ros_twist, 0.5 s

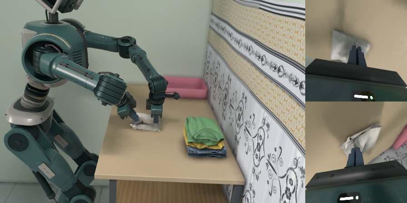R 382 -67 44, 52 36 -78, 4 90 44, 2. L 470 -75 42, 5 39 -92, -5 -92 -39, 4. Base. Camera 341 -1385 646, 8 93 -37, 100 -6 6

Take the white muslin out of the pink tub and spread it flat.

right_twist: {linear: {x: 0.000, y: -0.014, z: -0.013}, angular: {x: 0.02, y: 0.01, z: 0.00}}
right_gripper: {position: 0.001}
left_twist: {linear: {x: -0.001, y: -0.013, z: -0.014}, angular: {x: 0.02, y: -0.01, z: 0.01}}
left_gripper: {position: 0.006}
cmd_vel: {linear: {x: 0.000, y: 0.000}, angular: {z: 0.000}}
